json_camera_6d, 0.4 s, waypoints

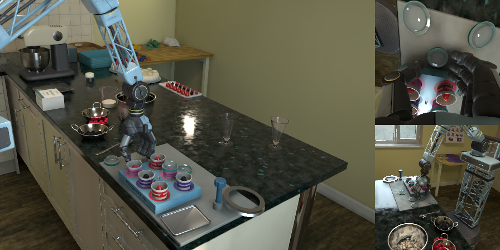R -210 120 1453, -5 92 39, 68 -26 68, 58, tips 0 -42 176, 30 39 178, 0 39 178, -30 39 178. Camera 782, 5 -91 -41
{"arm": {"position": [-0.210, 0.120, 1.453], "rotation": [-0.729, -0.302, 0.615, 0.683, -0.257, 0.683], "gripper": 0.058, "thumb": [0.000, -0.042, 0.176], "index": [0.030, 0.039, 0.178], "middle": [0.000, 0.039, 0.178], "ring": [-0.030, 0.039, 0.178]}}

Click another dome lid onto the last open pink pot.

{"arm": {"position": [-0.213, 0.144, 1.464], "rotation": [-0.729, -0.303, 0.614, 0.683, -0.260, 0.683], "gripper": 0.058, "thumb": [0.000, -0.042, 0.176], "index": [0.030, 0.039, 0.178], "middle": [0.000, 0.039, 0.178], "ring": [-0.030, 0.039, 0.178]}}
